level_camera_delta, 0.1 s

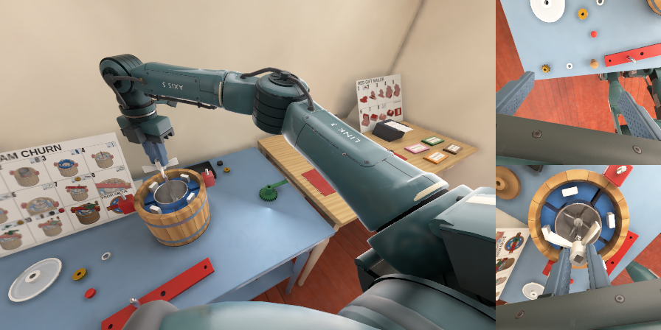R -238 285 376, -1 100 0, 95 1 -31, 21. L -451 231 93, 0 100 -1, 99 1 11, 110. Base. Head -26 39. Camera 562, 0 63 78, 100 0 0

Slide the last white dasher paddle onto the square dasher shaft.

R499523501499498500489 L500500500 B500500500
